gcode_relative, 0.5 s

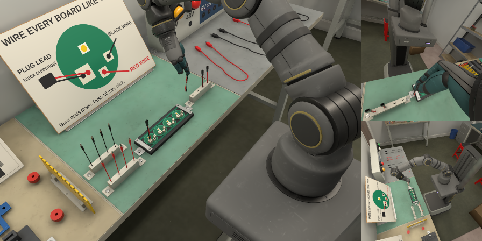R 452 -87 139, -21 -33 -92, -67 73 -11, 0, tips 12 31 105, 14 43 106, 6 38 54. Base. Camera 18 404 635, 47 -49 -73, -75 -66 -4

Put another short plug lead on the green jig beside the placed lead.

G91 G1 X-4.1 Y25.1 Z0.5 A5.0 B-1.0 C-29.4 S0.0
